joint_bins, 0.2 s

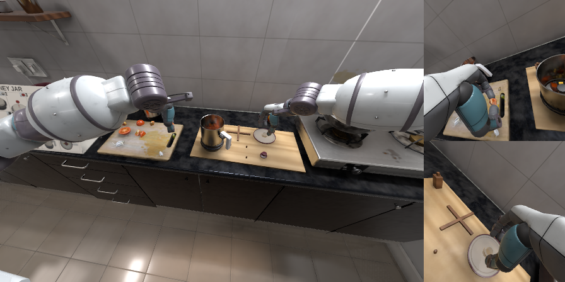R joints 130 47 -120 105 64 -41 53, 784 -164 75, 0 0 -100, 94 35 0, 46, tips 21 25 153, 34 91 154, 9 91 155. L joints 89 60 -59 132 46 -103 85, 623 257 162, 0 0 -100, -90 -44 0, 6, tips 24 -38 133, 27 -75 135, 8 -55 83. Torso joints 442. Base. Head 10 47. Camera 213 14 547, 67 12 -73, 17 -99 0

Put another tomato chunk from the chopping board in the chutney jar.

128 128 128 128 128 128 128 100 128 128 128 128 128 128 128 128 128 140 105 124 120 131 122 118 6 128 128 128 128 128 128 128 128 128 129 128 128 128 128 128
